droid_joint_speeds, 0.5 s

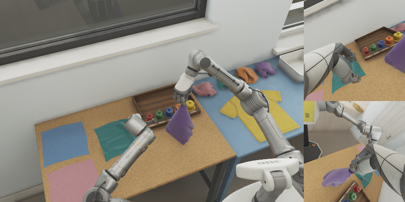R joints 94 29 -37 68 114 -102 -44, 636 20 321, 0 1 -100, -44 90 1, 0, tips 18 48 134, 24 56 136, 8 49 134, -11 51 132. L joints 60 68 -40 121 67 -77 68, 652 235 192, 0 -26 -97, -100 0 0, 56, tips 13 -15 134, 25 -87 135, 6 -87 136, -11 -87 132. Torso joints 562. Base. Camera -187 501 1338, 64 -24 -73, -37 -93 -2

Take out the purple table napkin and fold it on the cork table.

[0.14, 0.04, -0.23, -0.22, 0.36, -0.24, -0.60, 1.00, 0.000, 0.000, 0.000, 0.000, 0.000, 0.000, 0.000, 0.000, 0.000, 0.000, 0.000, 0.000, -0.22, -0.04, 0.14, 0.11, -0.01, 0.27, 0.24, 0.46, 0.000, 0.000, 0.000, 0.000, 0.000, 0.000, 0.000, 0.000, 0.000, 0.000, 0.000, 0.000, -0.001, 0.000, 0.000, 0.000]
